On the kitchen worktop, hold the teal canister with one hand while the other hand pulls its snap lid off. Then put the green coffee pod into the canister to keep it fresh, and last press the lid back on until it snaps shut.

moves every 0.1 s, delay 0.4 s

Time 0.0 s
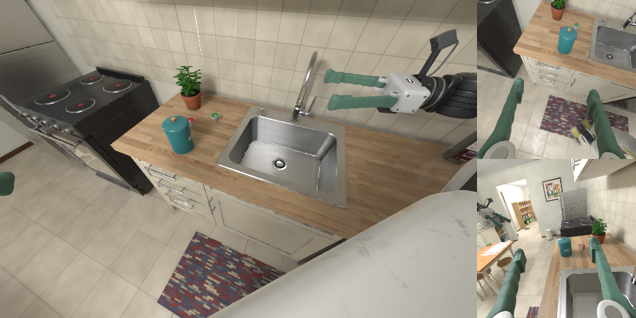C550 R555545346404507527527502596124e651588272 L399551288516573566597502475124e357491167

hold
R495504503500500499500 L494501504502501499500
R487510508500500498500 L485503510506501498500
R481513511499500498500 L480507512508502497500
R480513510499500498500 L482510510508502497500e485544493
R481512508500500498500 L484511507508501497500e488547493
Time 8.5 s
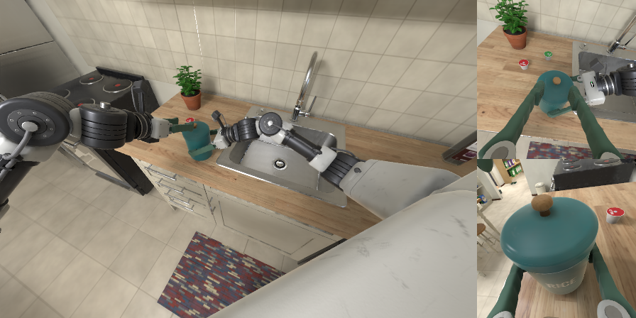C550 R455624378414547520523500597111e583600322 L454588367530557576593500463048e379573263

L507513518
L503507510
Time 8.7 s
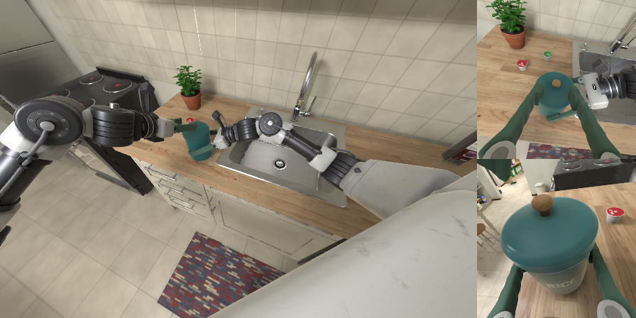C550 R454624378414547520523500597111e583600322 L456592372530558576593500463048e382574265

L501503503
L500501501500499500460
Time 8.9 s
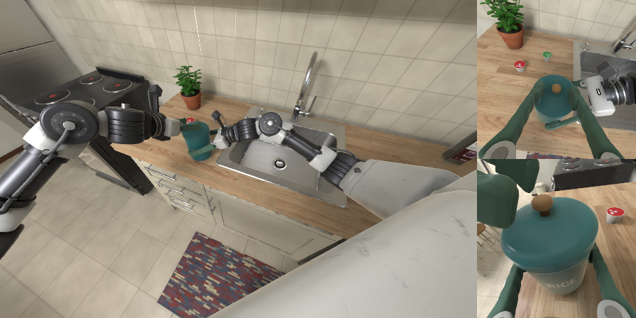C550 R454624378414547520523500597111e583600322 L458596376531558576593500463048e385575266

L500501501500499500460
L500501501500500500460
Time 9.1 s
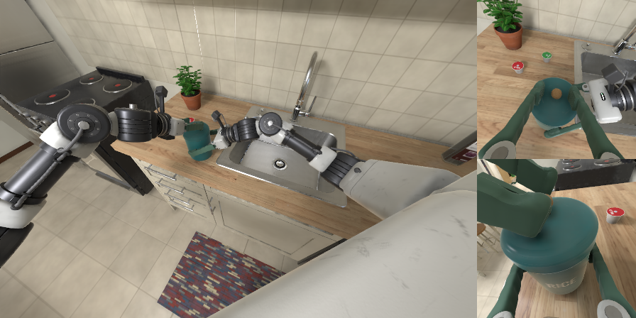C550 R454624378414547520523500597111e583600322 L459597379531558576593500463048e386576267

L500502500500500500460
hold
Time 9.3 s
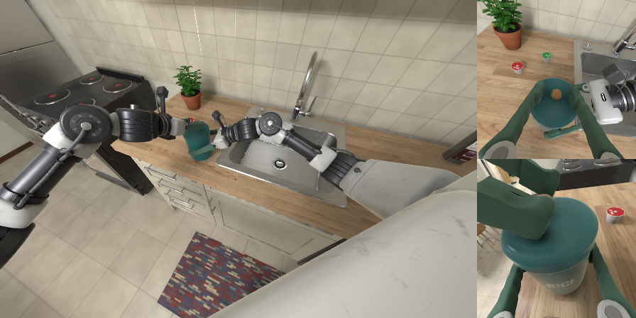C550 R455624378414547520523500597111e583600323 L459597379530557576593500463047e387576267

L499501500500500500500
hold
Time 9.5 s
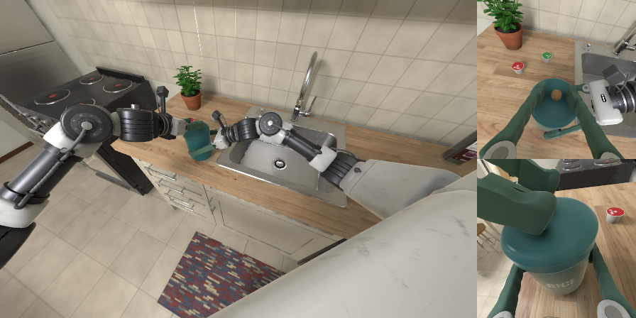C550 R455624378414547520523500597111e583600322 L458597379530557576593500463026e386576267

hold
L499492500
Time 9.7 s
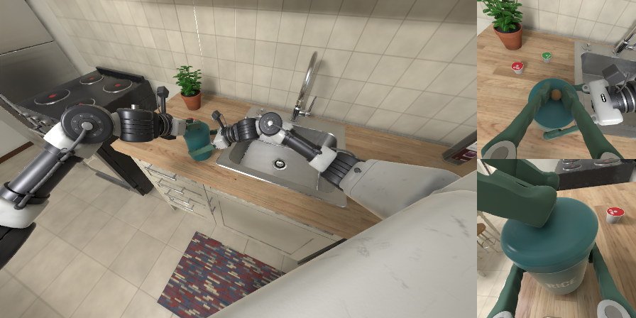C550 R454624378414547520523500597111e583600322 L459597379530557576593500463020e387576267

L499482500
L496473500
L491474498
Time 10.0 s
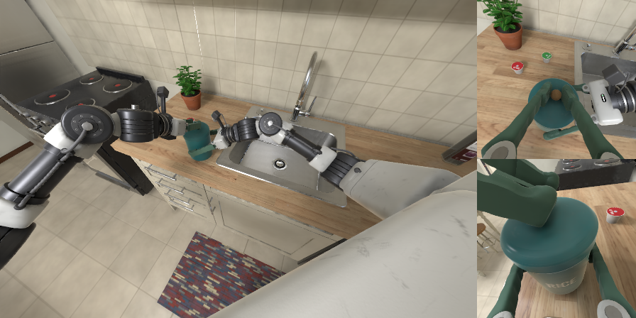C550 R454624378414547520523500597111e583600322 L459597379530557576593500463019e386576267

L476482495
L461492491
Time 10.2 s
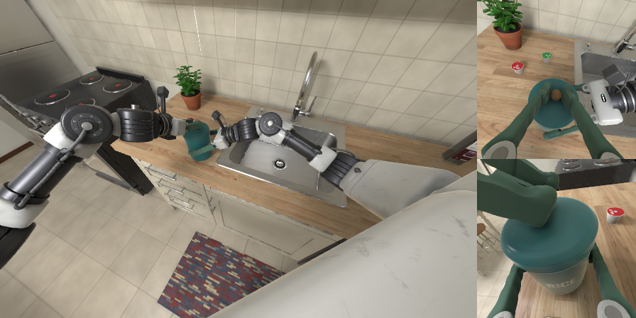C550 R454624378414547520523500597111e583600322 L459595379530557576593500463019e386574268

L452498489
R499501500500500500513 L451499489
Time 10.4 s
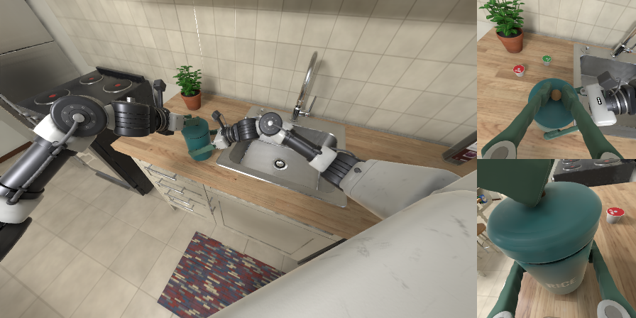C550 R454624378414547520523500597111e583600322 L458590379530557576593500463019e385571269

L453500489
L457500490
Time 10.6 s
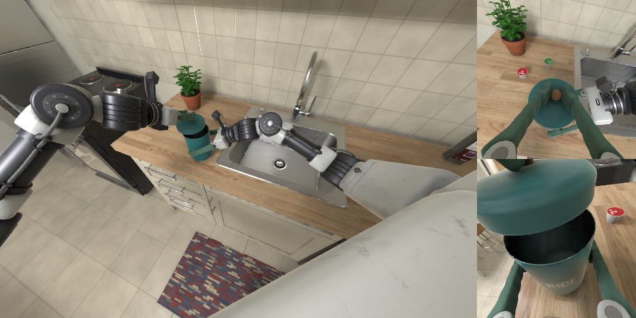C550 R454624378414547520523500597111e583600322 L452587377530558576593500463019e380570266

R500499501 L466501492
L476500494
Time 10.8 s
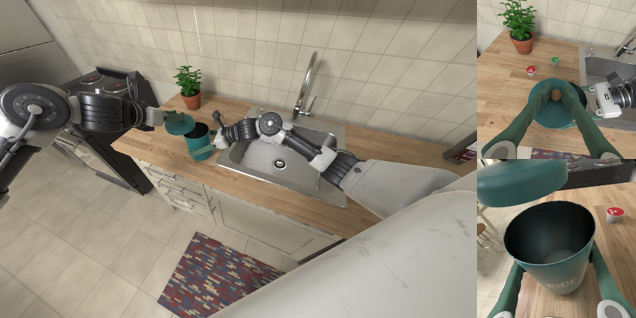C550 R455624378414547520523500597111e583600322 L441586375530557576593500463019e374569260

L488500497
hold
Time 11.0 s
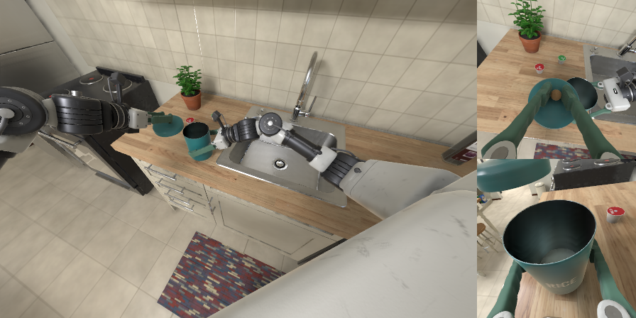C550 R454624378414547520523500597124e583600322 L431586373530557576593500463019e369569255

L500500501
L500500500
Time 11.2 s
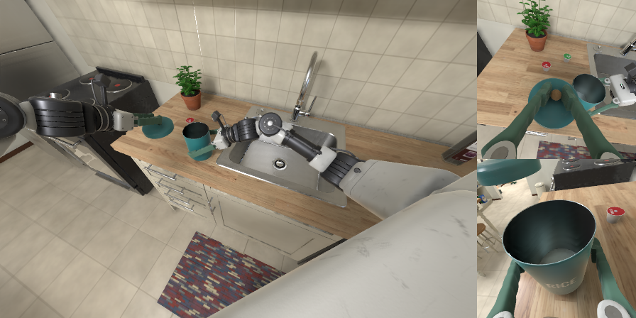C550 R454624378414547520523500597124e583600322 L425586371530557576593500463019e367569252

R501498499
R502488499
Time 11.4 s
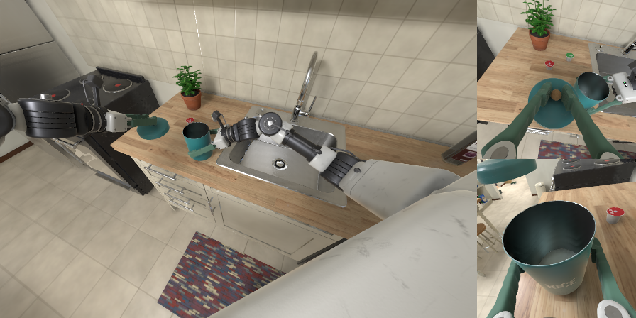C550 R454624378414547520523500597124e583600322 L423586370530557576593500463019e366569252

R505477499
R507465499
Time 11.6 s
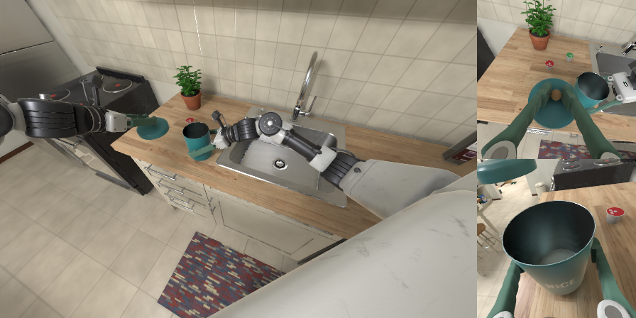C550 R454624378414547520523500597124e583600322 L423586371530557576593500463019e366569252

R508458499e503487510
R507455498500500500500
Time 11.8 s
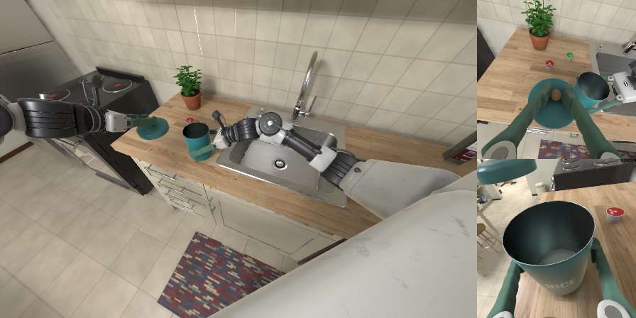C550 R455623378414547520523500597124e584600323 L423586370530557576593500463019e366569252

R508456499
R510457504499502499500
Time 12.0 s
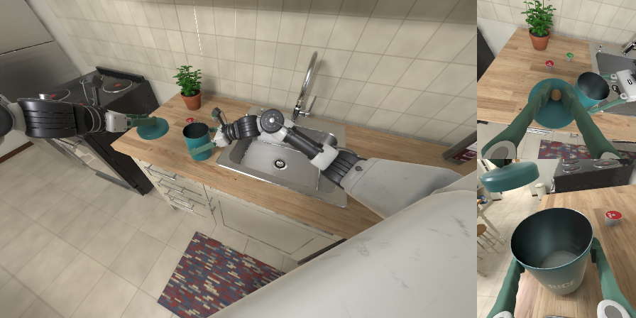C550 R456618378414547520523500597124e585597325 L423586370530557576593500463019e366569251

R510460510498506498500
R510475521497511496500
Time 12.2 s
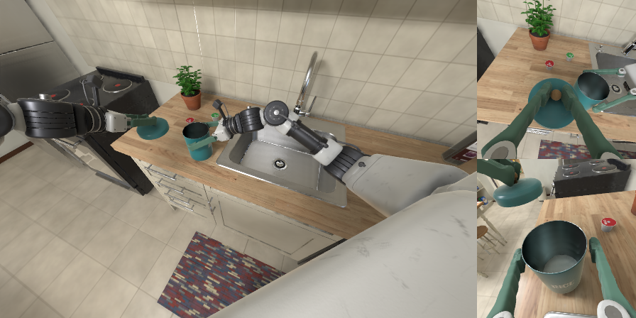C550 R458608377414547521523500597124e585595327 L423586370530557576593500463019e366569251

R510492532497515495500
R509501537496517494500
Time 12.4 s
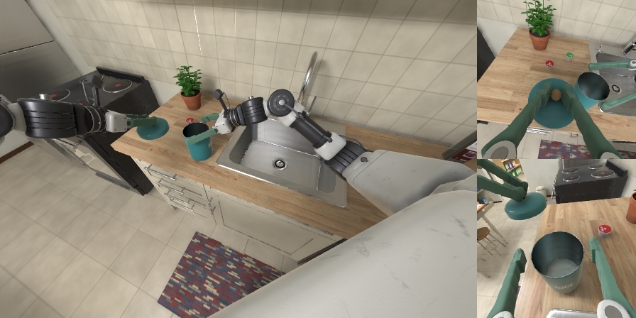C550 R460599377414547521524500597124e586590330 L423586370530557576593500463019e366569252

R509503537496518494500
R510503537496518494500
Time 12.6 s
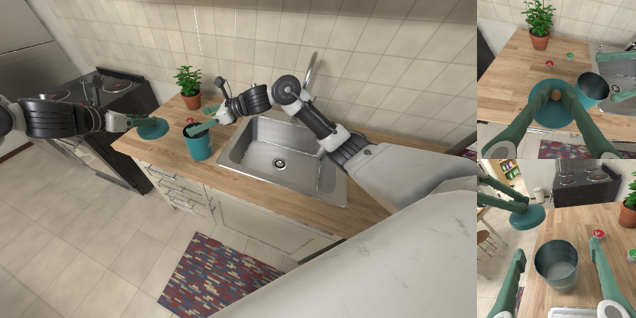C550 R462591380416549525530501596124e585585333 L423586370530557576593500463019e366569252

R511506537496518494489
R511513540496518494500
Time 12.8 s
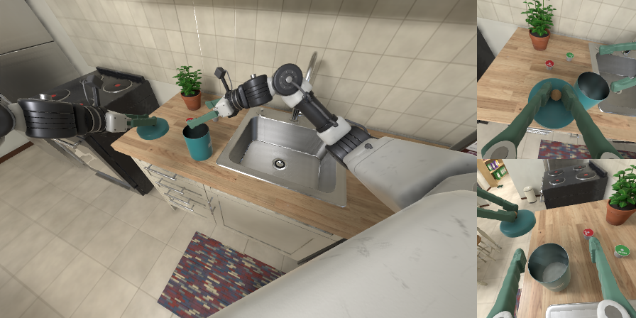C550 R464590388422553534541502591124e583582335 L423586370530557576593500463019e366569252

R511524541496518494472
R510534540497516494500
